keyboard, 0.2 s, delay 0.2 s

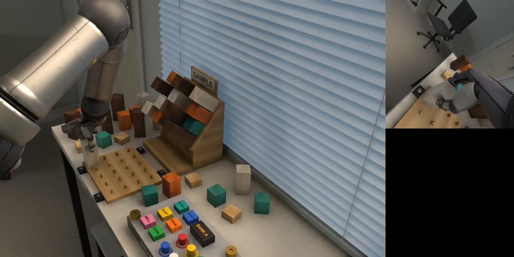R -299 592 898, 0 100 0, -53 0 85, 30, tips 13 17 104, 20 59 105, 6 59 105, -9 36 47. Base. Camera 1390, 0 51 86, 100 0 0

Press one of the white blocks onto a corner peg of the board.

> f3 x15
